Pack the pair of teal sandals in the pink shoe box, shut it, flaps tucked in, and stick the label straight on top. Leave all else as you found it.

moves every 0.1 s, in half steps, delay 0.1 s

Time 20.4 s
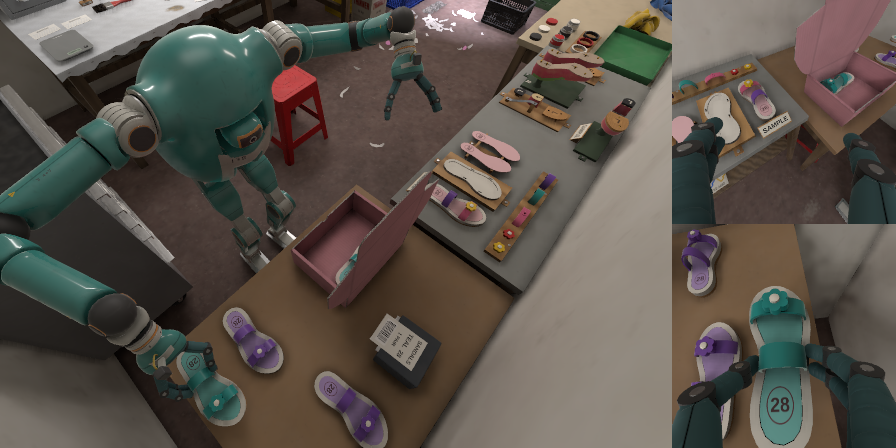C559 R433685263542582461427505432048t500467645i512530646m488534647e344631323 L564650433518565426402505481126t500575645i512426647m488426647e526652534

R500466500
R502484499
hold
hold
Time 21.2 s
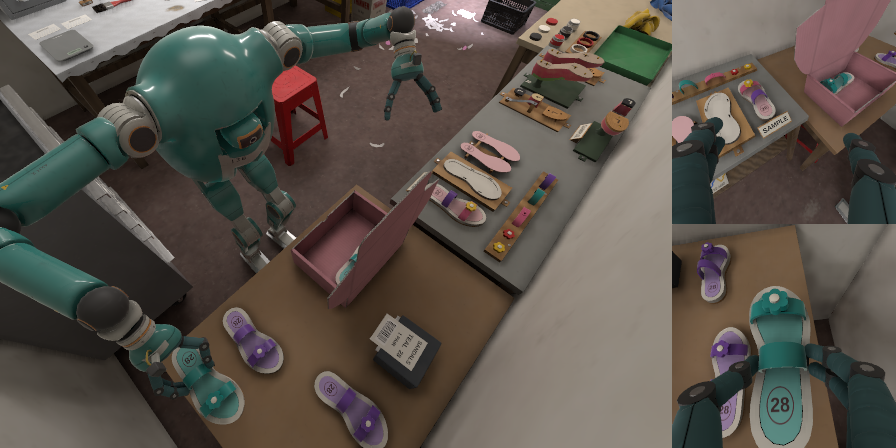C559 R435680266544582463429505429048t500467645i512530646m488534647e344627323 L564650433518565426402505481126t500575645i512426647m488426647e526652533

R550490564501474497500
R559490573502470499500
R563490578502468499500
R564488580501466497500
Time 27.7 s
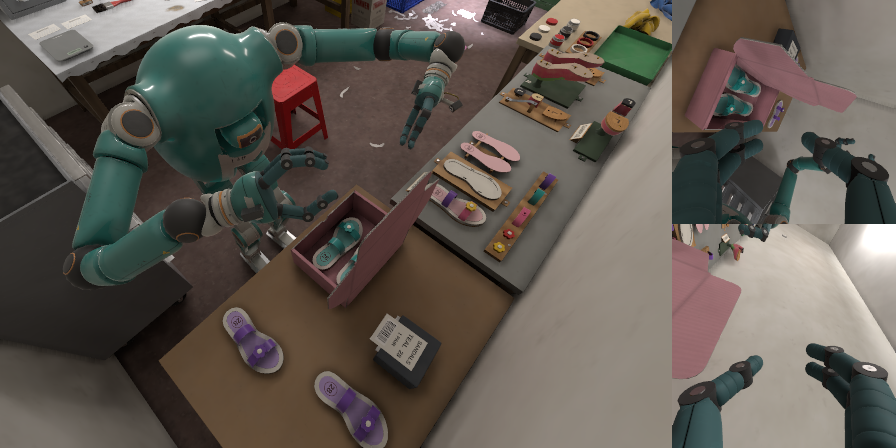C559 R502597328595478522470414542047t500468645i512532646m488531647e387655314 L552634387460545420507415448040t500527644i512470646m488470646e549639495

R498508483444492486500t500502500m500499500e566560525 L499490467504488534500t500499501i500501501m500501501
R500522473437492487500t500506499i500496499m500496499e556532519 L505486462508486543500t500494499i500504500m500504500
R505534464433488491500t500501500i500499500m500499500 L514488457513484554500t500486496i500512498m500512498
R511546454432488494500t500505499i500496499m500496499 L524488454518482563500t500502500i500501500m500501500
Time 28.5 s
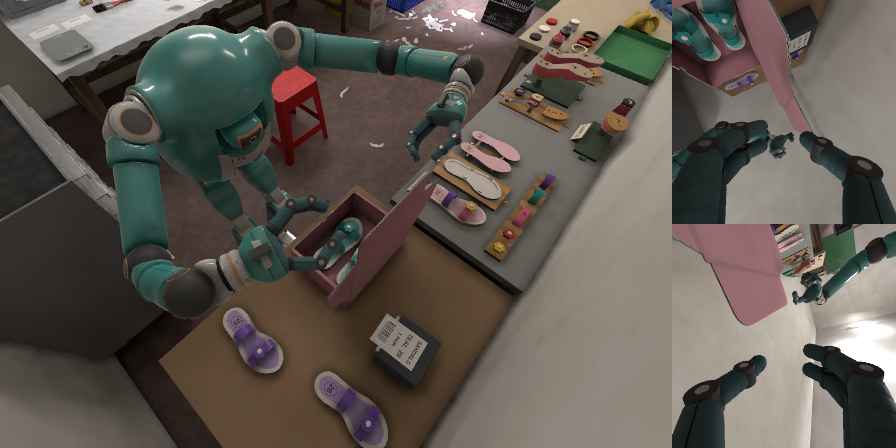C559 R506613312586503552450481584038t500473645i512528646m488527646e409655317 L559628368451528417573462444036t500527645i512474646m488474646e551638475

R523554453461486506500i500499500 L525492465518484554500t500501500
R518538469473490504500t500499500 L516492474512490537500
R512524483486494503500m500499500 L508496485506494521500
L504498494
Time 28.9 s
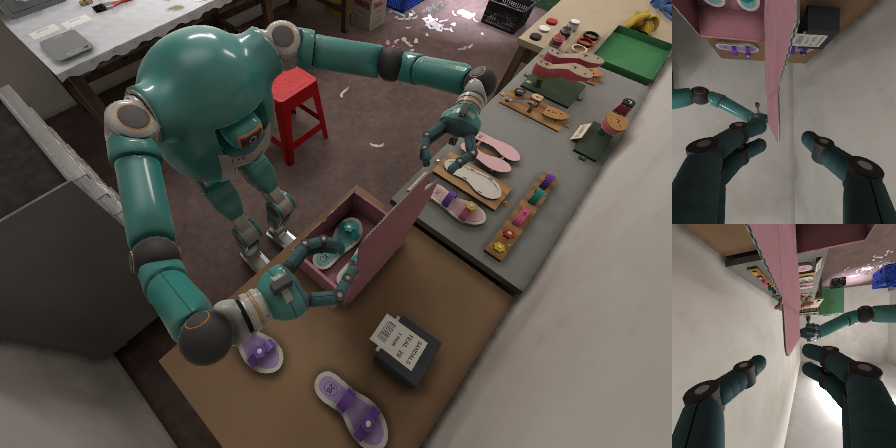C559 R511624303580520557442501581039t500472645i512527646m488528647e417646317 L563626361450521416586497448038t500528646i512473646m488473646e551637468

R502502499
hold
hold
R498500496500508500500
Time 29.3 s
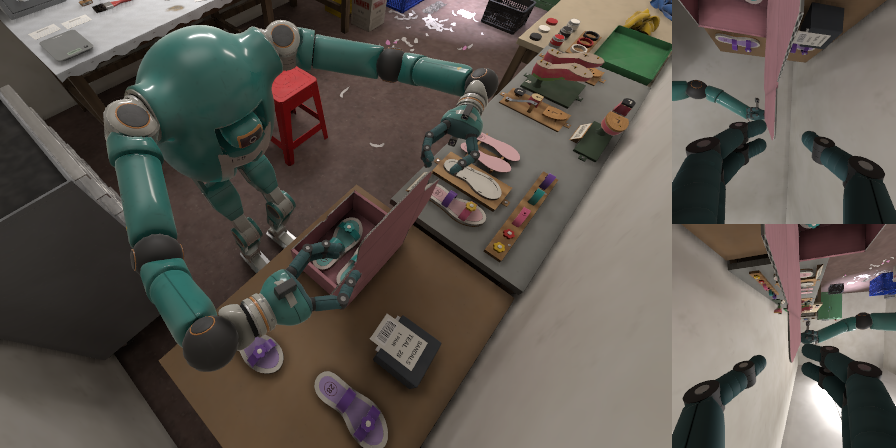C559 R511625303580521557442501581038t500472645i512527646m488527647e417646317 L564626361451520415586499449038t500528646i512473646m488473646e551637468

R495498494500516500500
R487496491502526499500
R483492488503538496500
R481492485502546495500e421540495
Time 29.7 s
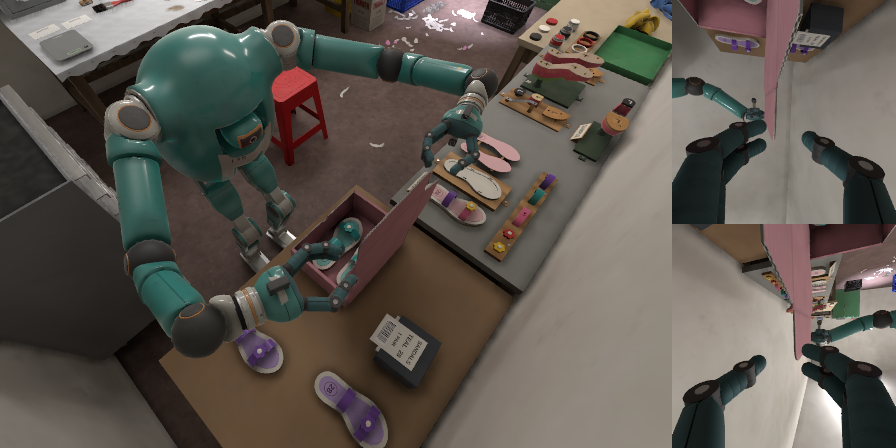C559 R509624300590519540459501591038t500472645i512527646m488527647e407653316 L564626361451520415586498449038t500528646i512473646m488473646e551637468

R479490486503548496500
R480492487503546496500
R484492490502542495500
R489494492503532496500
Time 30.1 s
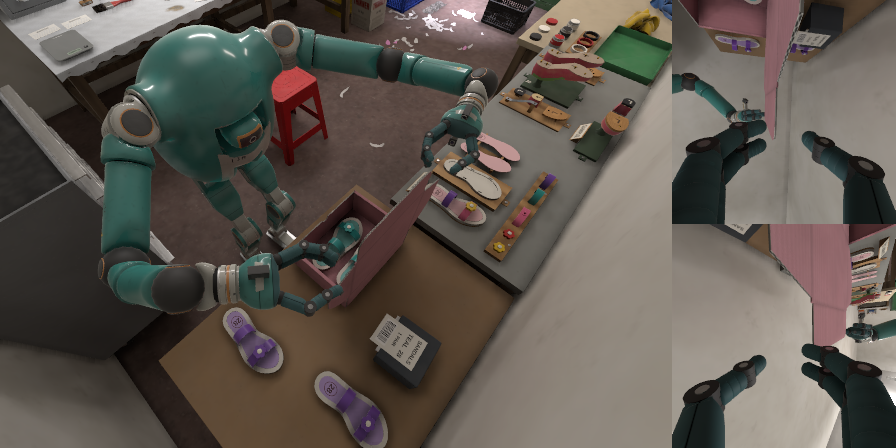C559 R505622296599516507493501600038t500472645i512527646m488527647e392657315 L564626361451520415586498449038t500528646i512473646m488473646e551637468

R493496495503520496500
hold
R499500498
hold
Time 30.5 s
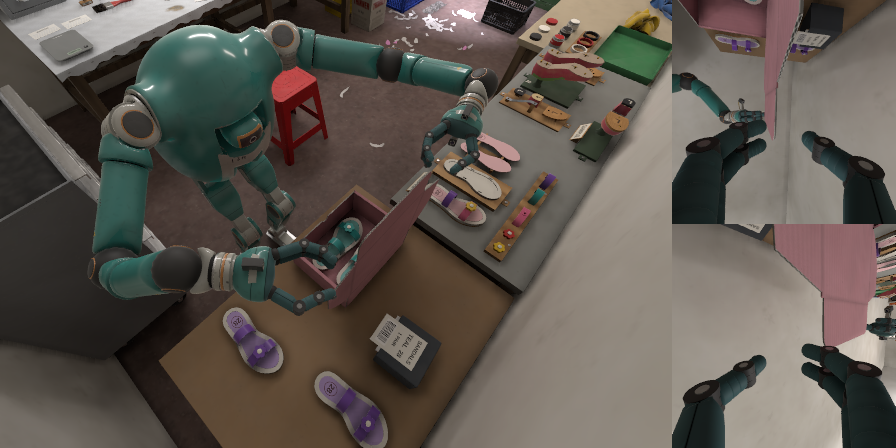C559 R504621295599514499501500600038t500472645i512527646m488527647e389658315 L564626361451520415586498449038t500528646i512473646m488473646e551637468

hold
hold
R503498496500502500500
R505496488501506497500
R510490479504510494500e504494498
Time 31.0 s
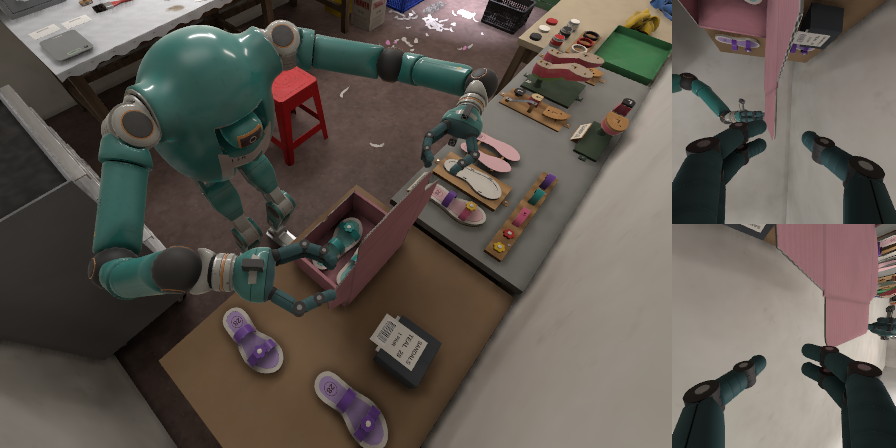C559 R505620294599513497503500600038t500472645i512527646m488527647e389658315 L564626361451520415586498449038t500528646i512473646m488473646e551637468

R515484468506514490500e504488496
R517476458506518486500e506486495
R518470451506520481500e509486496
R518462446506522477500e511484495
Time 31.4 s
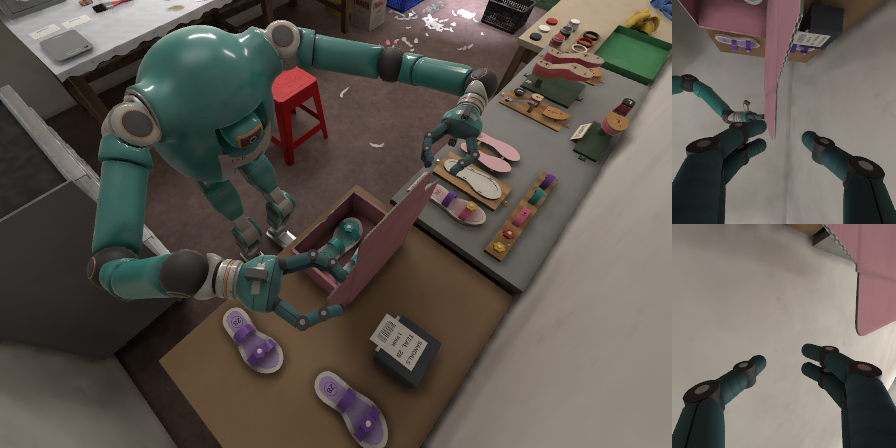C559 R508615285599503485515494599038t500472645i512527646m488527647e391655314 L564626361451520415586498449038t500528646i512473646m488473646e551637468

R517454445506522472500e515482495
R514448448504520467500e513480496
R512440456497516463500e513476494
R509438469495508462500e515474495
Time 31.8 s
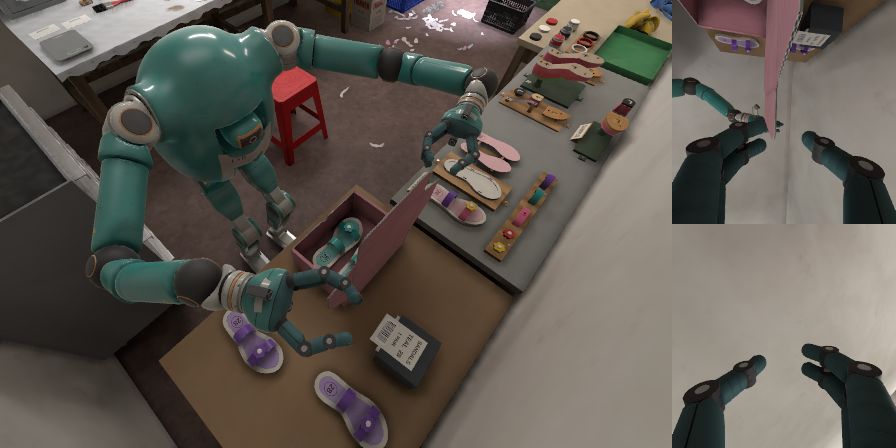C559 R511603274594480471527487595038t500472645i512527646m488527647e394650313 L564626361451520415586498449038t500528646i512473646m488473646e551637468

R507438483491500464500e516478496
R507438501483492466500
R510452520479484470500e516472496
R509458536476476479500e516472496
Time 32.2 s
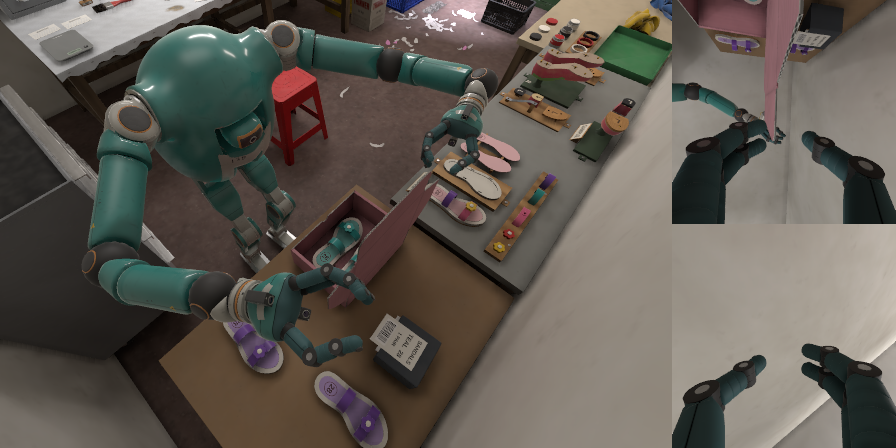C559 R513590274587454480518493598038t500472645i512527646m488527647e397643312 L564626361451520415586498449038t500528646i512473646m488473646e551637468

R513480554474466488500e514472497
R515502562473460500500e514470497
R513522567474458511500e512466496
R510544564475458521500e508470498
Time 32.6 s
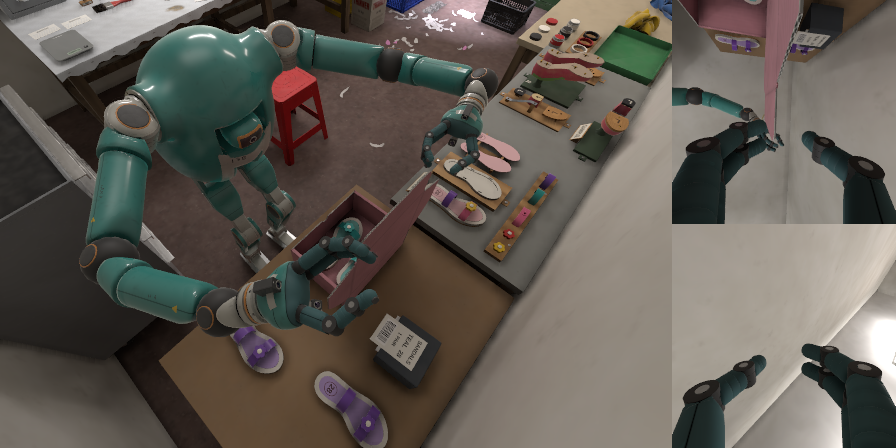C559 R516590288587453515490512599038t500472645i512527646m488527647e400637311 L564626361451520415586498449038t500528646i512473646m488473646e551637468

R506560557478458531500e509472500
R501570547482462540500e509470500
R493578535487468545500e506472499
R486578525489474546500e504476500
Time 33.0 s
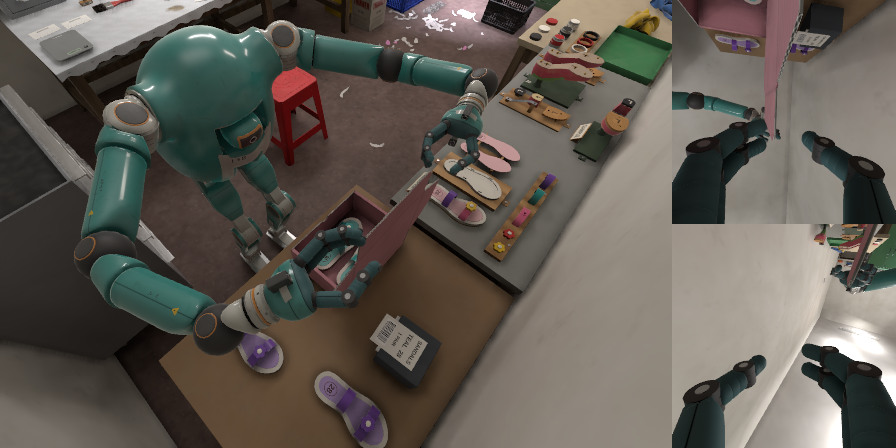C559 R516606299588482544458517589038t500472645i512527646m488527647e402631311 L564626361451520415586498449038t500528646i512473646m488473646e551637468

R482576513491478545500e505478502
R479566506494484541500e506478499
R479558502495490536500e502484499
R481542498496492529500e504488503
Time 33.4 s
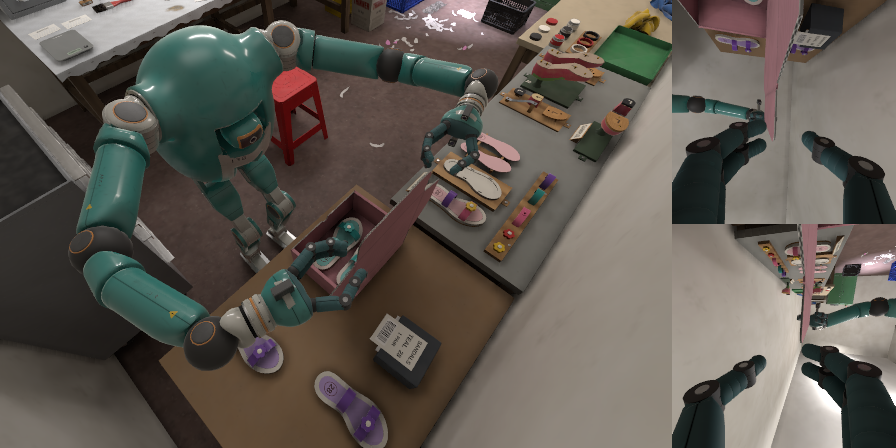C559 R511622301583512555444505583038t500472645i512527646m488527647e402627311 L564626361451520415586498449038t500528646i512473646m488473646e551637468

R486528498497494521500e505492502
R493516499499498512500
hold
hold
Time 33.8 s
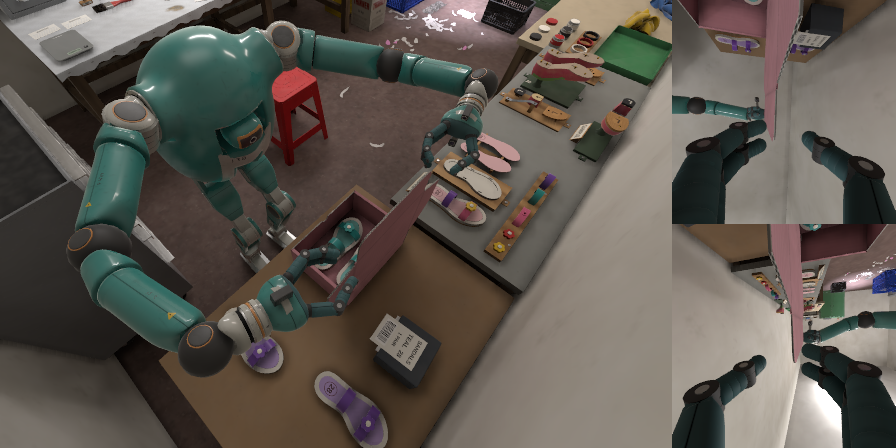C559 R509626300580521556442500582038t500472645i512527646m488527647e402626311 L564626361451520415586498449038t500528646i512473646m488473646e551637468

hold
hold
R506500508t500501500m500498500 L496500496t500499500
R514500515t500504500i500496500m500497500 L488500490503500501500t500495499i500503500m500503500
R523500529500498500500t500504499i500497499m500497499 L479500479503502501500t500497500
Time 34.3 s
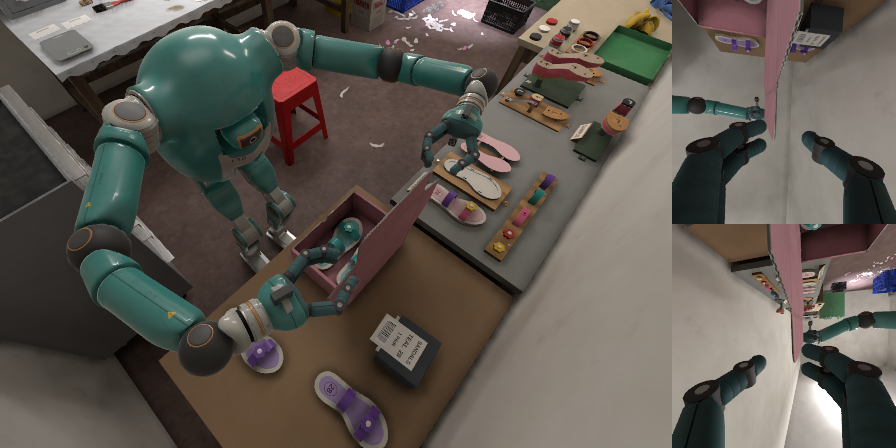C559 R510626302580520557442500582037t500472645i512527646m488526647e403626311 L563626360451520415586499449037t500528646i512473646m488473646e551637468

R532500538t500503500i500497500m500496500 L472500471t500497499i500502500m500502500
R537500542498498501500t500504500i500496500m500495500 L469502469500502500500t500493498i500506499m500506499
R534500541497496499500t500508500i500492500m500492500 L468502471500502500500t500493500i500506500m500506500
R524500535499496498500t500511500i500489500m500490500 L471500479500504500500t500490501i500511501m500511501
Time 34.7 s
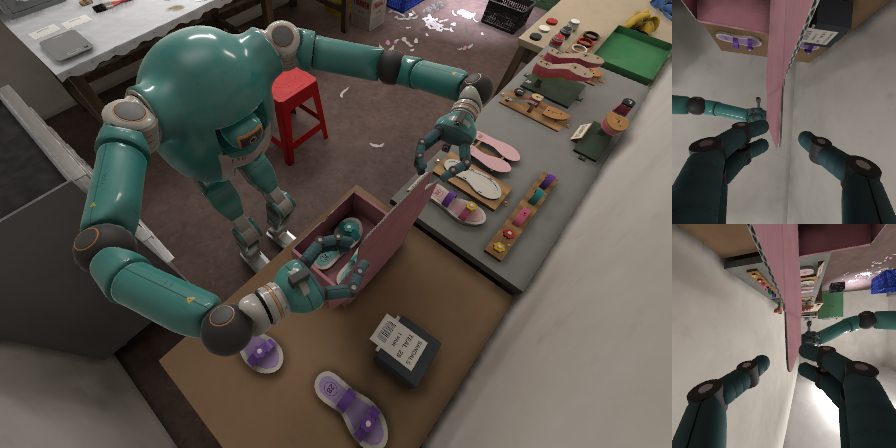C559 R517626310579521558441501580028t500477645i512523646m488521647e407626312 L557626354449521416585499448027t500522644i512478646m488478646e550638464

R512500525498494496500t500504500i500496500m500495500 L479500488499506498500t500498502i500503501m500503501
R501500520496492496500t500504500i500496500m500495500 L484500499496508496500t500496500i500504500m500504500
R491502513496490496500t500504500i500496500m500495500 L487502509495510494500t500495500i500506500m500506500
R487502511495490494500m500495500 L488502513495510494500i500505500m500505500
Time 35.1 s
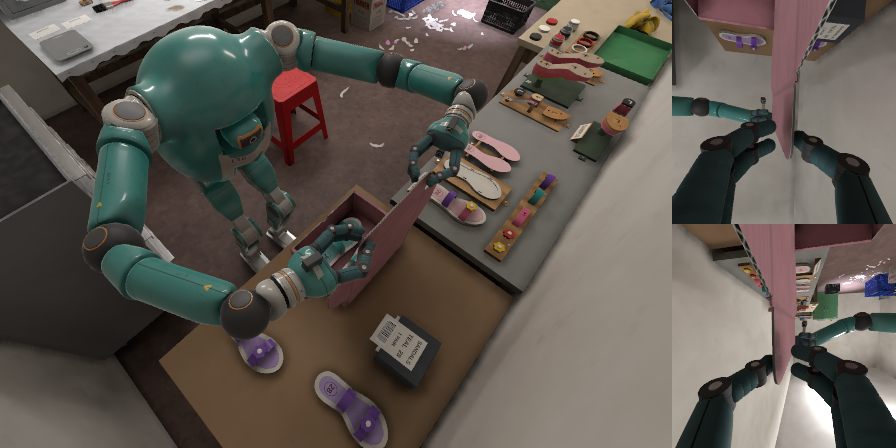C559 R519626315576520561437504577013t500485645i512515646m488514647e408627312 L552626352446521419583496444014t500516645i512484647m488484647e550639463

R487502511493490495500t500505500i500496500m500494500 L487502511495510494500t500495500i500505500m500505500
R486502512493490495500t500505500i500496500m500494500 L486502512496510493500t500495500i500506500m500506500
R486500512493492495500t500505500i500496500m500494500 L486500512495510494500t500495500
R487500513492492493500t500499500i500496500m500499499 L487500513494510492500t500495500i500506500m500506500
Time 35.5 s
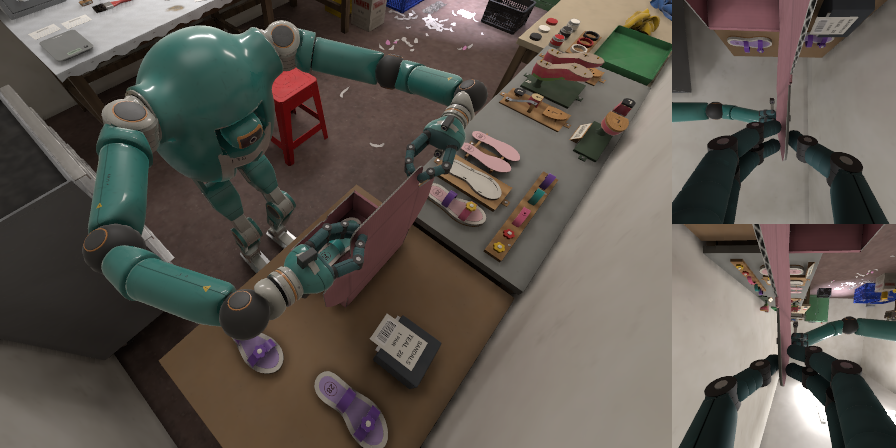C559 R516627318572520566431511572002t500490646i512510646m488508647e407628312 L549627355441521422578490438002t500510646i512491647m488491647e550640463

R487502513490490489500t500499500i500495500m500499499 L485502514492510488500t500496498i500503498m500503498
R482506518481492480500i500495500 L481506516483508479500t500491495i500507496m500507496
R477510521469496469500t500507497i500498499m500494498 L476510519471504468500t500485491i500510494m500510494
R470512524457498454500t500513494i500495496m500490496 L472514525458502452500i500511495
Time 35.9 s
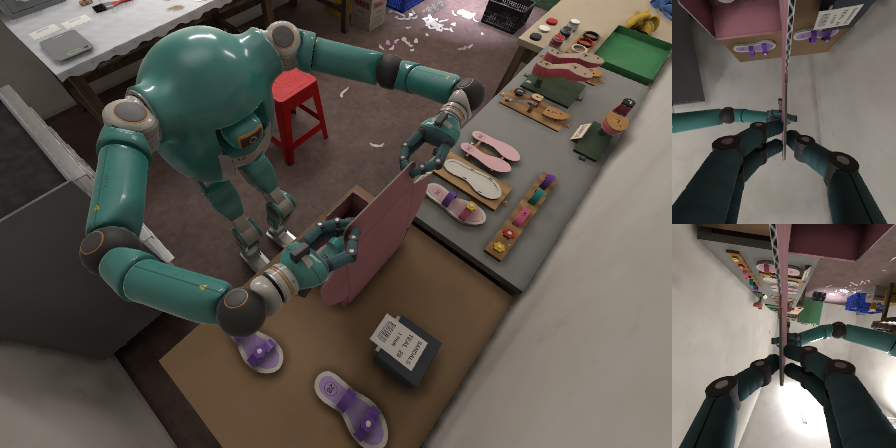C559 R512627321571520568430528565001t500488646i512507647m488507647e402630311 L545627359438520424571474435000t500508645i512492646m488493646e550643467

R469518527447500444500t500518492i500491495m500488495 L470520529450502440500t500486493i500512495m500509496
R471524523443502439500i500489495 L472526525445500438500
R474528520443502439500t500515493m500491496 L477532521445500438500i500514494m500507497
R478532518446500440500i500488495e455556509 L480538519445500438500
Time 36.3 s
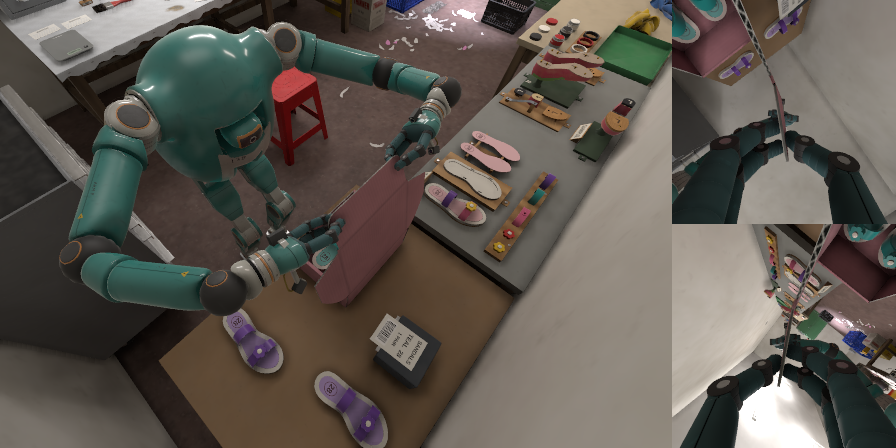C559 R506631327578514561452576544000t500491645i512509646m488503646e389640311 L539630365445514417549425455000t500508645i512491647m488495645e548654479

R482534513446500442500 L483540515447500439500
R485536510450502444500 L487540511449500443500
R486536507451502446500 L489542510451500446500
R490536503451500446500 L492542506451500446500
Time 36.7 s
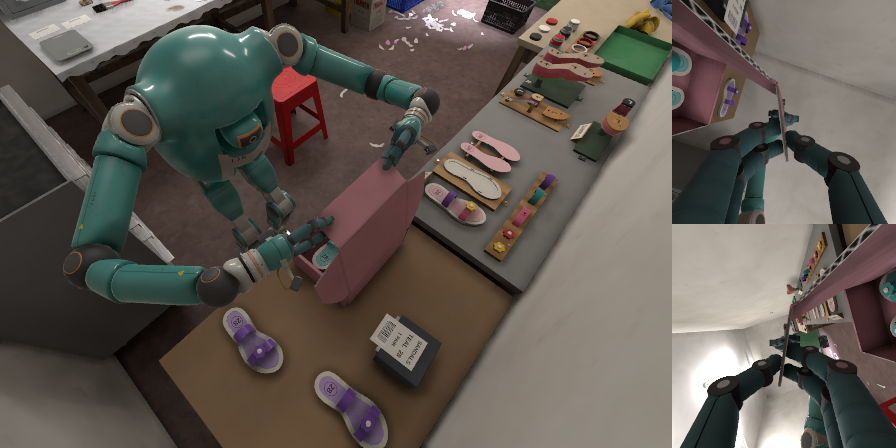C559 R502638331581503558491599508000t500491645i512508646m488504646e383655314 L535637368449503414509401491000t500508645i512491646m488495645e541670482

R494538501451500446500 L497544504453500445500
R496538497453502445500 L500544500453500445500
R499534494454502447500 L504542498454500447500
R504530491457502454500e527548527 L507536496457500454500
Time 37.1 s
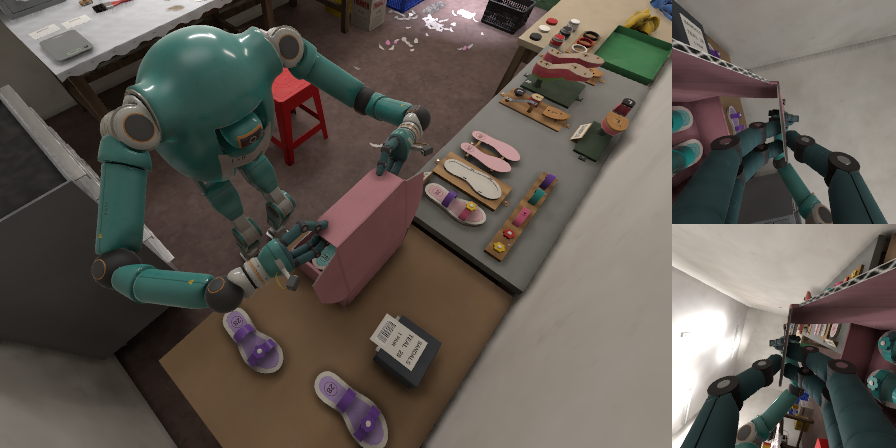C559 R501646332580491559531591472000t500491645i512508647m488504646e386672322 L534645369448492415470409527000t500508645i512492646m488495645e532683478

R506522490467500465500 L511528495467500465500
R506506490490500489500 L511512495490500489500
R506490490517500516500 L510494493516500514500
R504474491538498539500 L508480494537500538500
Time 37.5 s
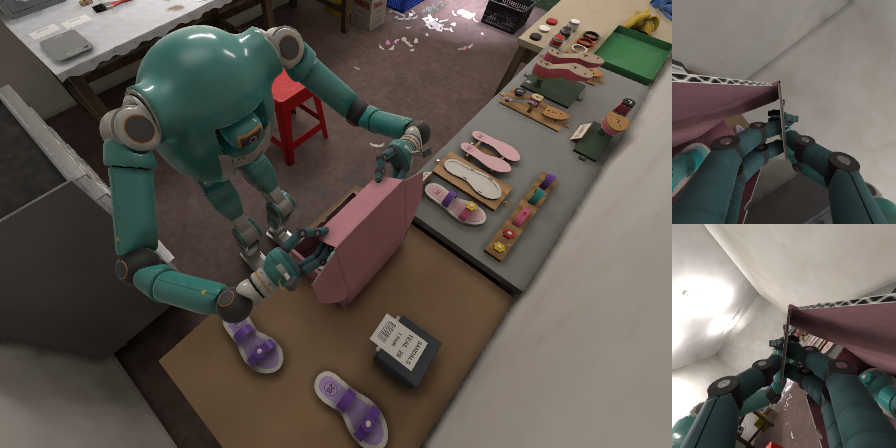C559 R502649331578488561545579458000t500491645i512508647m488504646e389674323 L535648368446487417456420541000t500508645i512492646m488494645e530684475

R505464493549498554500 L509470496549500554500
R511460490554500560500 L513466491554500560500
R513460487556500559500t500511495i500491496m500492496 L516464487554498560500t500489494i500509496m500505498
R515462486553498556500t500504499i500497499m500497499 L518466487553498556500t500496498i500503499m500502499
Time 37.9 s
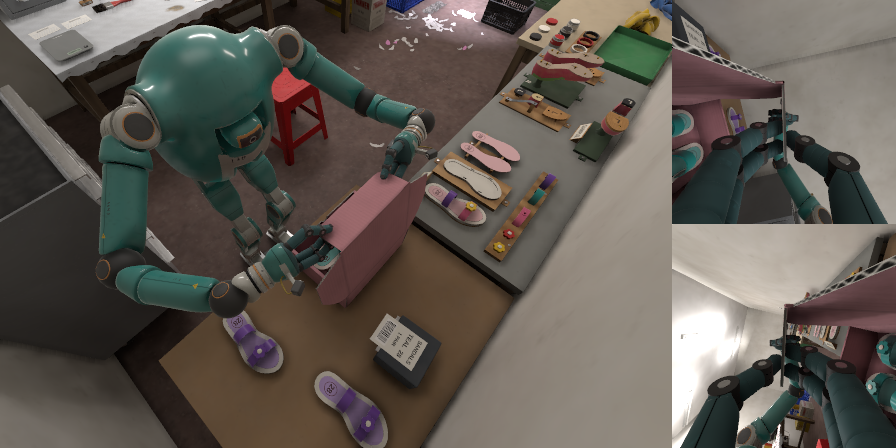C559 R504642329581498558509599491000t500491645i512507646m488505646e387659315 L537642366449498414491401508000t500508645i512493646m488494646e539672478

R514464484548498552500t500499500i500501500m500501500 L518468487548500552500t500501500i500499500m500499500
R513470485536500540500t500498500i500503500m500501500 L519474488538498541500t500502500i500497500m500498500
R512478487526500530500t500500499i500501500m500499500 L516480492529498530500t500499500i500499500m500500499
R505486488519500520500t500499500i500501500m500500499 L514486497519500520500t500500499i500498500m500499500
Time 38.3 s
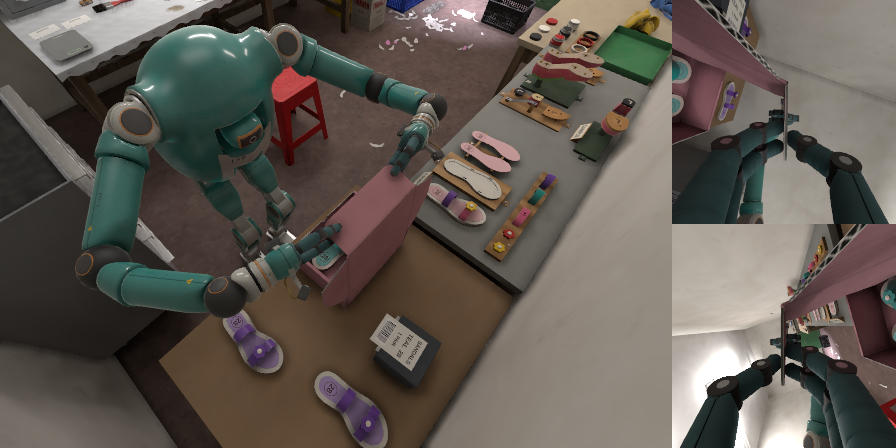C559 R507636325580507559475594522002t500489646i512509647m488508647e391647312 L541636363448508415525406476002t500512646i512491646m488492646e545660477

R499490485513500513500t500497500i500504500m500503499 L516490501512500514500t500503499i500496500m500496500
R491494482507500510500t500487500i500512500m500515499 L518494509507500510500t500513499i500487500m500486501
R482498478503500505500t500485500i500515500m500519500 L521496519t500518499i500485500m500483501
R475500468496498502500m500515501 L528496529500502496500t500512500
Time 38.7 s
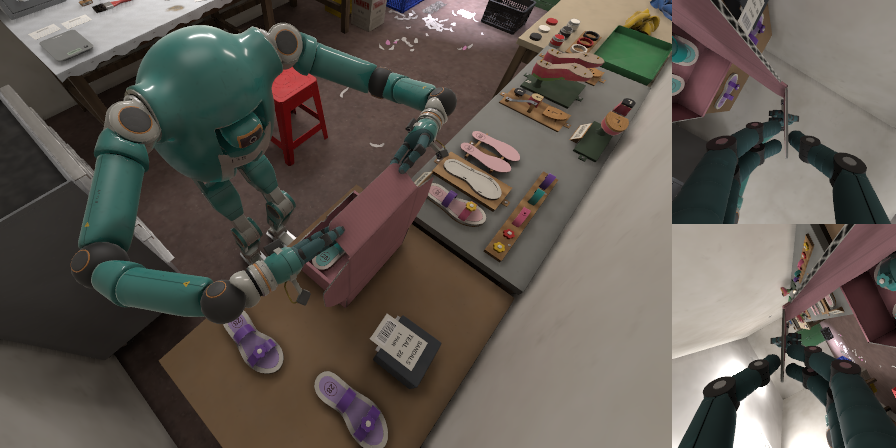C559 R506634322580510560466589530016t500482646i512516647m488515646e390644311 L544634364447510416534412468017t500519645i512484646m488485646e547657477

R471500461487496497500 L538498535500504487500
R472500453470492493500m500502500 L544500534498508470500t500500501
R478504451453486490500 L547502528494514452500
R484504450436480487500 L548504521492522435500
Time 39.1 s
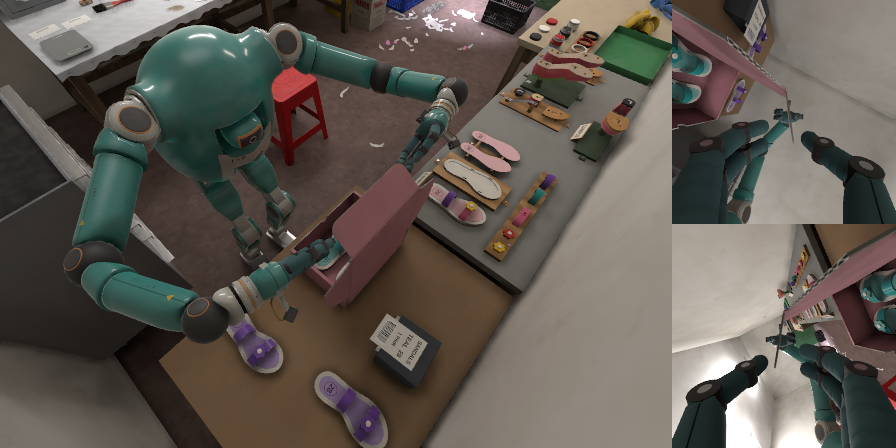C559 R500634313577517561468594514035t500474646i512525647m488525647e391640311 L553634372446518418517407468035t500527645i512475646m488475647e548652477

R491506451423476485500 L550506515493526423500
R496508455420472484500 L546506511491528419500
R500512460420470484500 L541510506490532422500
R506514468425464484500 L533516499492536426500
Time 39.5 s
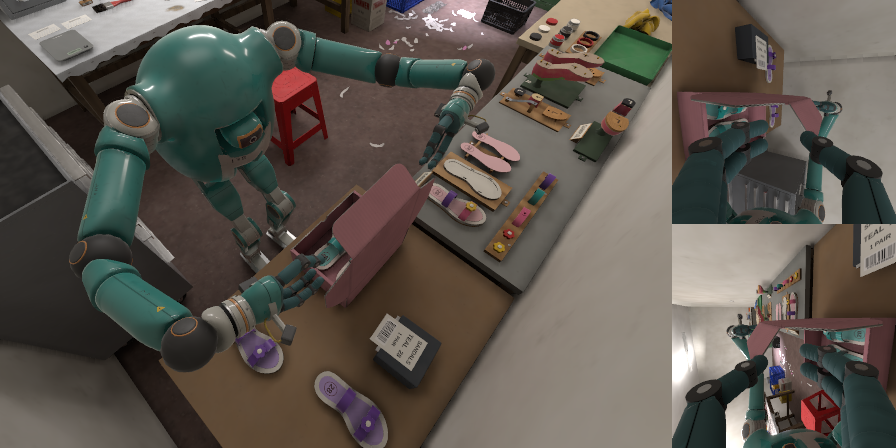C559 R498636302568543559482588456035t500474646i512525647m488525647e402632311 L563636375447543427458412478034t500527646i512475646m488475647e550640469

R512520474430460486500 L527518491494540429500
R516522479434460488500 L522522487494542434500
R518520482441462489500 L520520486495540440500
R514516488453468492500 L514516488495532453500
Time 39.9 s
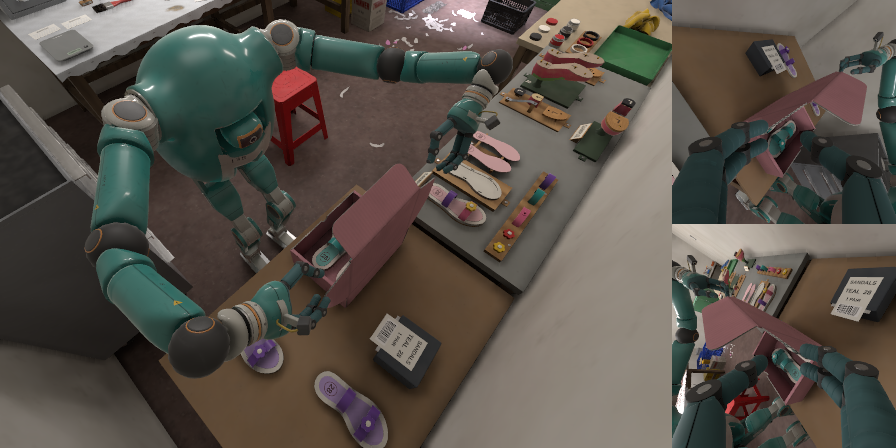C559 R500641296557565549509555417035t500474646i512525647m488525647e413625314 L569641373455565439417444502034t500527646i512475646m488475647e550631459

R510512493468478494500 L509510491497522468500
R504506496483490497500 L503506496499510485500
L499502498500502496500
hold
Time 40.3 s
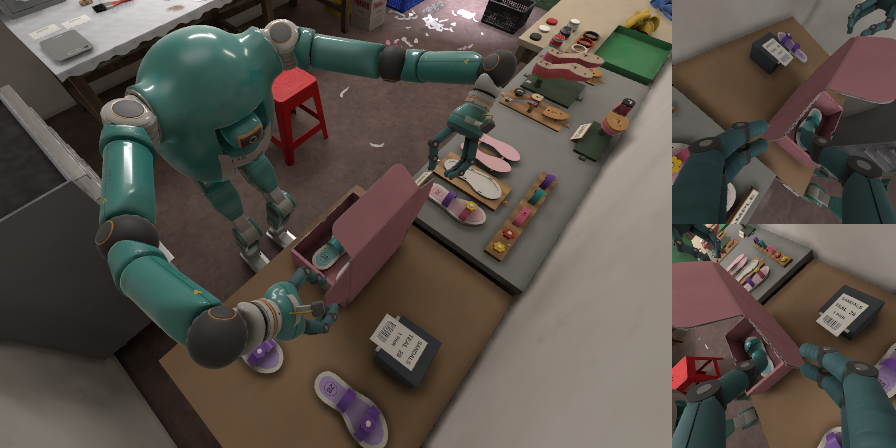C559 R501643294553573543523537410035t500474646i512525647m488525647e415623314 L571643372460573444409462515034t500527646i512475646m488475647e549630457

hold
R502506504501502502500 L496504497500498500500
R506512508502504504500 L491512491503496501500
R513520513503506505500 L485520483505492502500
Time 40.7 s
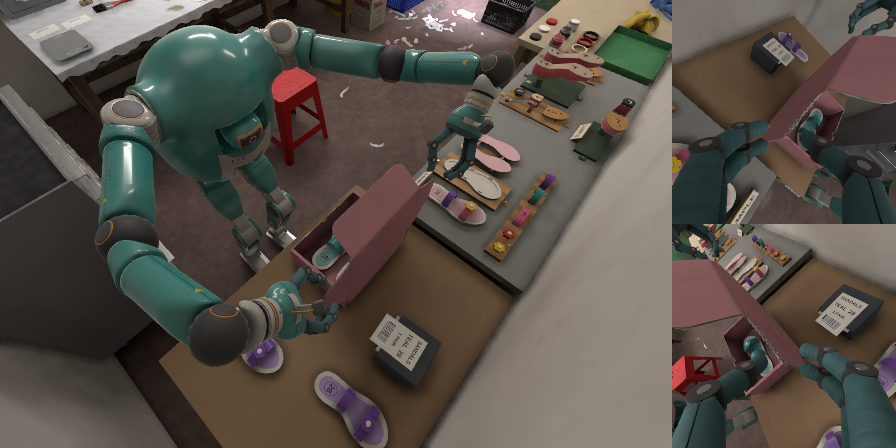C559 R502644295553573543521538410035t500474646i512525647m488525647e415624314 L570644371462573444408462513034t500527646i512475646m488475647e549631457

R520528517502508508500 L479528475508490503500
R519532520503514510500 L474530475511486504500
R514528520505520511500e484508495 L474528479509478504500
R504520518510534511500 L477520489509466509500
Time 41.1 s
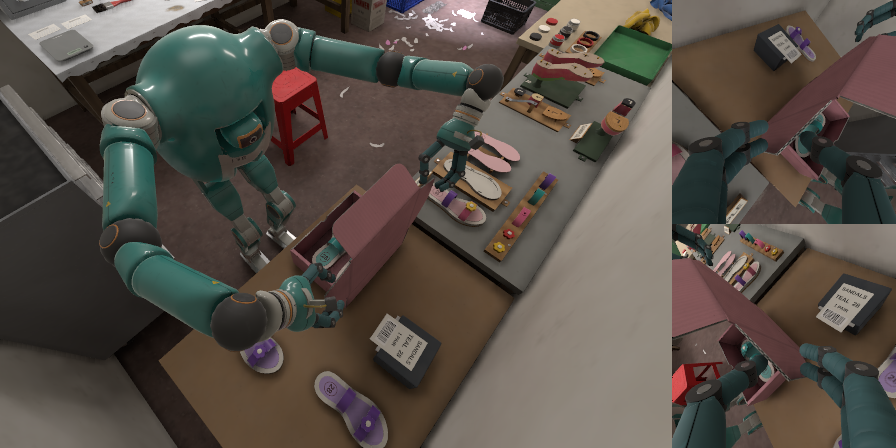C559 R506651299552576539509541409035t500474646i512525647m488525647e414626314 L565650366466576445409459500034t500527646i512475646m488475647e549635458

R498510519514546511500t500499500i500501500m500501500 L479510499509454513500t500501500i500499500m500499500
R492504520518554509500 L480504505506444517500m500499500
R490500521519560506500t500498500i500502500m500502500 L479502508503440519500t500502500i500497500m500498500e505522551
R489500523519560502500t500498500i500502500m500501500 L478502509498440519500t500502500i500498500e503522550
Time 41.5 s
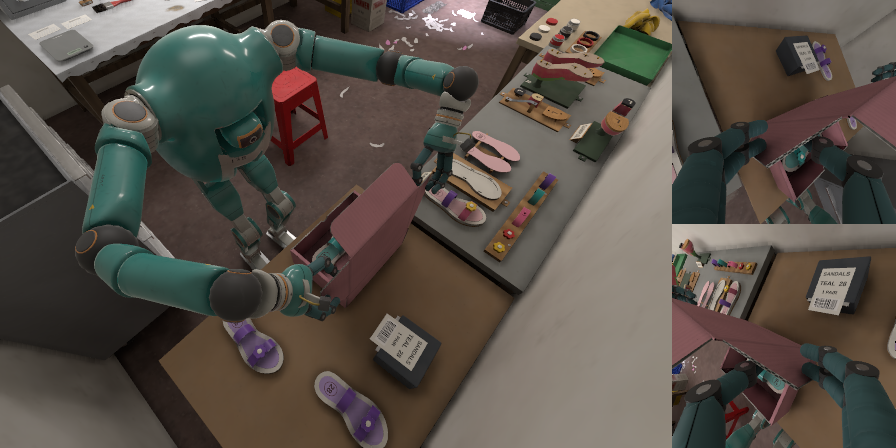C559 R505652302560576525471550418038t500472646i512526647m488528647e401627311 L561652366481576438421450463037t500528646i512474646m488472647e550639468

R490500525519558497500t500496500i500503500m500501500 L475502508496442518500t500503500i500497500m500498500
R492500524521554492500 L474500506491444518500t500503500
R494500523521552487500t500495500i500504500m500502500 L475500504487448518500t500505499i500496500m500496499
R496498522521544485500t500495500 L479498502482456518500t500505499
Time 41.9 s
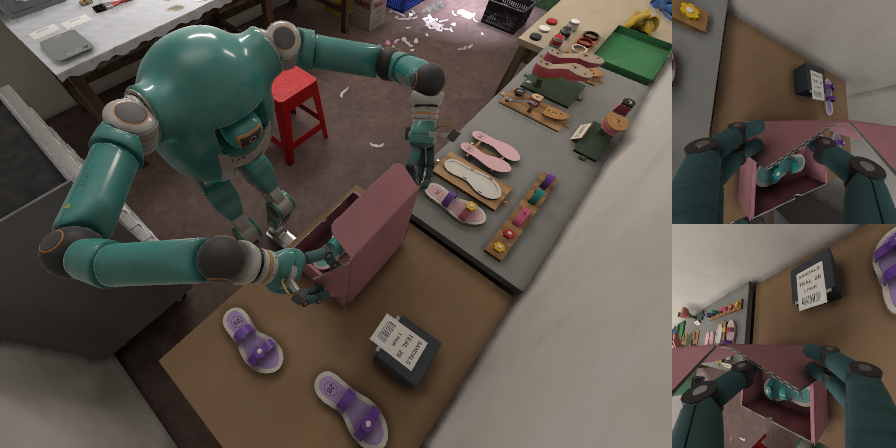C559 R503652307571570507445562443045t500468646i512529647m488532647e388626310 L556651368501570429449439439044t500531646i512471646m488469647e550642478

R496494518522536482500t500494500i500505500m500503500 L483498502478466518500t500506499i500496500m500496500
R496494511523526479500t500493499i500505499m500503499 L489496501476476519500t500506500i500495500m500496500
R499492507523518475500t500494499i500505500m500503499 L493494499475482521500t500507500i500494500m500494500
R499494503528514475500t500493499i500505500m500504499 L495496498474486524500t500507500i500494500m500494500
